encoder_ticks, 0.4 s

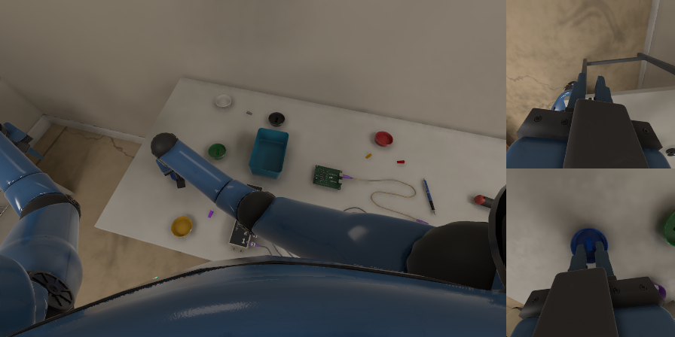R joints -46 37 55 -4 -79 19, 517 219 46, 21 11 -97, 47 -88 -1, 19. L joints 42 42 70 0 -107 11, 526 621 181, 8 7 -99, 80 -60 2, 19. Torso joints 695. Base. Head -6 62. Camera 95 -6 802, 47 -5 -88, -10 -99 0
1522,2468,2670,2002,1154,2262,19,2530,2529,2847,2051,836,2172,19,695,0,0,2048,1980,2753

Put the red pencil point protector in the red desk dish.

1580,2368,2940,2006,971,2296,19,2530,2529,2847,2050,836,2172,19,695,0,0,2048,1982,2754
